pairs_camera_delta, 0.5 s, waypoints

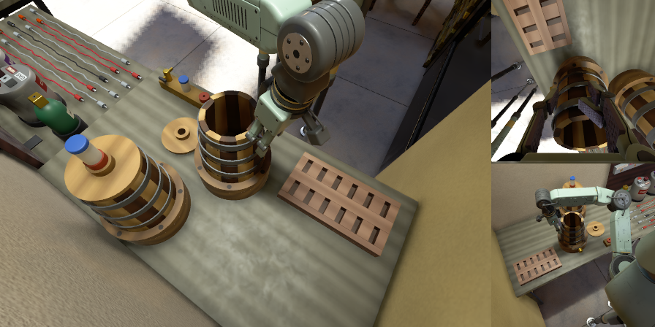R 47 -55 490, -13 32 94, -75 58 -31, 50. Base. Camera 652, -1 -45 -89

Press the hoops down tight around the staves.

position x=+4 y=-6 z=-33 rotation rx=-0.3 ry=+3.2 rz=+3.8 grip=-1 | base forward=-1 left=+0 turn_left=+0.0
